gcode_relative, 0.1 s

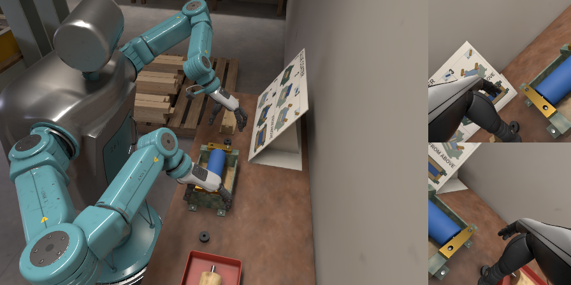R 486 -168 133, 1 1 -100, 100 1 1, 93, tips 15 -7 124, 24 101 126, 6 101 126. L 486 154 133, -1 -1 -100, -100 2 1, 93, tips 15 7 125, 24 -101 126, 6 -101 125. Base. Camera 581 -613 767, -13 72 -68, 98 19 2

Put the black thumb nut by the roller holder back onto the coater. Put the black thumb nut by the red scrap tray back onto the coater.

T1 G91 G1 X0.9 Y-10.2 Z-11.3 A-0.1 B0.1 C-0.2 S93.1
T2 G91 G1 X1.7 Y9.1 Z-11.6 A0.1 B-0.2 C0.2 S93.4
